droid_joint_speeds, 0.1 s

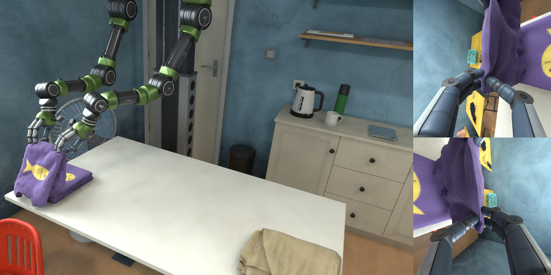R joints 0 23 74 13 -79 -14, 755 -157 209, 82 30 -49, 51 0 86, 2, tips 0 -13 143, 12 5 147, -12 6 147. L joints -18 28 66 7 -73 4, 753 -15 209, 82 -29 -50, -52 0 -85, 2, tips 0 14 144, 12 -4 147, -12 -6 147. Torso joints 750. Base. Camera 1482 917 798, -83 -35 -42, -42 91 7

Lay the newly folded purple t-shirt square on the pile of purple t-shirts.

[-0.02, -0.08, 0.05, 0.00, 0.03, 0.01, 1.00, 0.000, 0.000, 0.000, 0.000, 0.000, 0.000, 0.000, 0.000, 0.000, -0.02, -0.06, 0.05, -0.01, 0.01, 0.02, 1.00, 0.000, 0.000, 0.000, 0.000, 0.000, 0.000, 0.000, 0.000, 0.000, 0.000, 0.000, 0.000, 0.00]
